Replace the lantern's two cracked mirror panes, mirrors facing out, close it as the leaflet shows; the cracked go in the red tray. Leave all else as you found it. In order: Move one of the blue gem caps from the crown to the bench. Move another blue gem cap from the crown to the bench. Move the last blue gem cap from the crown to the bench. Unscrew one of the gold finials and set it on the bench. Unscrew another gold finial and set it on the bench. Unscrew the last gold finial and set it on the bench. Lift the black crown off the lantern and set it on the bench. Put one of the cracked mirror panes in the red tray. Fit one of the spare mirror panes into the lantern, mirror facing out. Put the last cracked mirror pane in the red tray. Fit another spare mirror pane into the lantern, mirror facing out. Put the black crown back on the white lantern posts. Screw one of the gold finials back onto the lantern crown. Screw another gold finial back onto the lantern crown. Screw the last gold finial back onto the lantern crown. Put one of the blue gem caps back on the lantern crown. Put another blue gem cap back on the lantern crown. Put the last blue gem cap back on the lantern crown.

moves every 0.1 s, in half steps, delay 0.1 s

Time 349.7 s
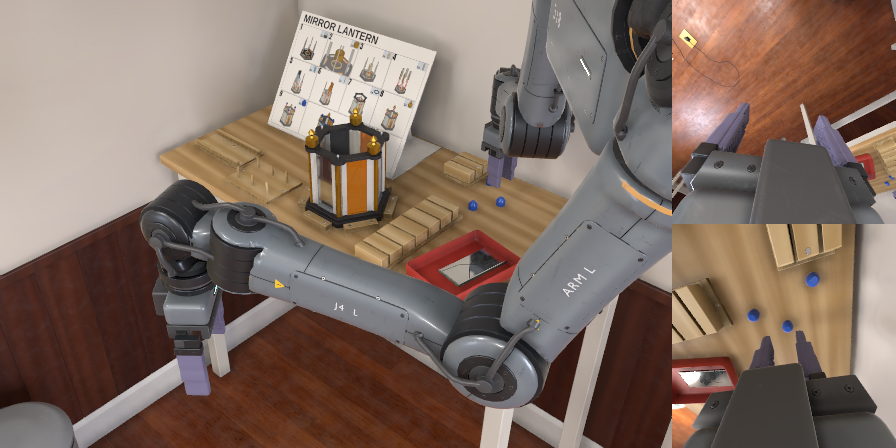C536 R583717583500600499575501566034e570635497 L452671416500600500506500600094e533629377

R502530501503492499500
R500510500
hold
hold
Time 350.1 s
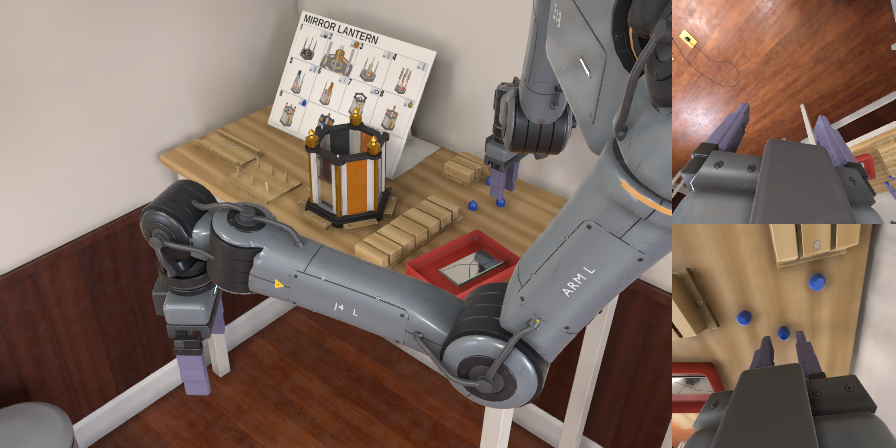C536 R584723583500600500571500571034e571635500 L452671416500600500506500600094e533629377

R500512500
R500526500
R500530500
R500528500
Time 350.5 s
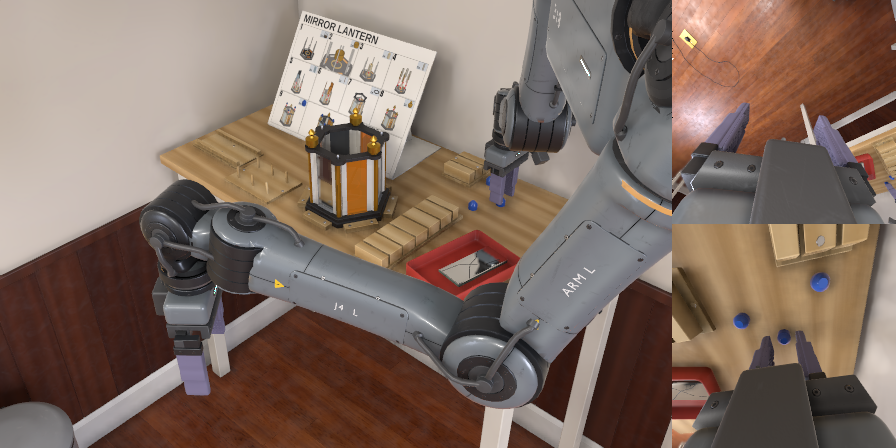C536 R584726583500600500571500570034e571634501 L452671416500600500506500600094e533629377

R500518500
hold
hold
R500500500500500500466
R500500500
